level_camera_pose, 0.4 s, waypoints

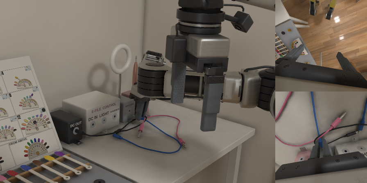R 34 519 1338, -15 98 12, -64 0 -77, 10. L 95 217 602, 0 100 0, 28 0 -96, 110. Base. Camera 555, 1 31 95, 100 -5 0
R508630584485598512436500423010 L524554401500600500528500404110 B500500500

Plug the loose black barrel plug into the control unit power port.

R515635578485598512437500423000
